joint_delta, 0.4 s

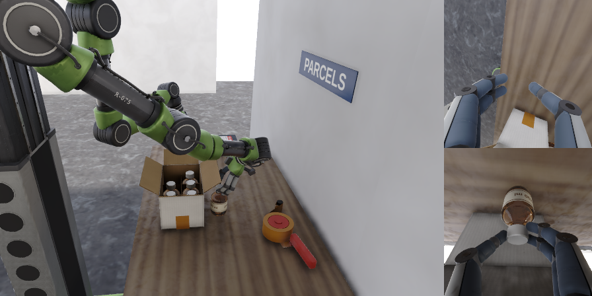R joints -30 41 31 51 -84 112, 475 141 115, -50 -1 -86, 12 -99 -6, 27, tips 0 -24 145, 12 21 146, -12 19 146. L joints 55 -4 113 17 -94 134, 283 503 162, -30 -3 -95, 95 9 -30, 35, tips 0 27 146, 12 -25 146, -12 -26 146. Torso joints 739. Base. Camera 342 -813 744, 13 89 -43, 99 -13 3

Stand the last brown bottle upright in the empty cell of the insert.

R520542558496433576484t500516494i500486495m500486495 L500500500500500500501t500500500i500500500m500500500 B500500500
